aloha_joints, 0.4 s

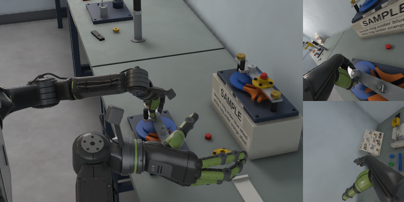R joints 102 61 -69 137 -147 93 -5, 489 -224 483, 90 44 4, 43 -88 -21, 96, tips 15 -12 123, 21 106 124, 4 106 125, -13 107 122, -28 104 102. L joints 48 50 -41 89 25 -91 68, 560 434 83, 0 7 -100, -65 -75 -5, 11, tips 16 -30 124, 16 -66 125, 6 -45 63, -10 -43 56, -22 -42 51. Torso joints 410. Base. Camera 195 -889 1027, 21 81 -54, 96 -26 -1
[0.846, 0.877, -0.721, 1.550, 0.437, -1.594, 1.185, 0.11, 0.016, -0.030, 0.124, 0.016, -0.066, 0.125, 0.006, -0.045, 0.063, -0.010, -0.043, 0.056, -0.022, -0.042, 0.051, 1.787, 1.060, -1.205, 2.385, -2.563, 1.624, -0.090, 1.00, 0.015, -0.012, 0.123, 0.021, 0.106, 0.124, 0.004, 0.106, 0.125, -0.013, 0.107, 0.122, -0.028, 0.104, 0.102, 0.410, 0.000, 0.000, 0.000]

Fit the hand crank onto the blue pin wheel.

[0.848, 0.878, -0.720, 1.553, 0.439, -1.598, 1.183, 0.20, 0.016, -0.022, 0.124, 0.017, -0.072, 0.125, 0.006, -0.044, 0.065, -0.010, -0.043, 0.057, -0.022, -0.042, 0.051, 1.788, 1.060, -1.204, 2.385, -2.562, 1.624, -0.090, 1.00, 0.015, -0.012, 0.123, 0.021, 0.106, 0.124, 0.004, 0.106, 0.125, -0.013, 0.107, 0.122, -0.028, 0.104, 0.102, 0.410, 0.000, 0.000, 0.000]
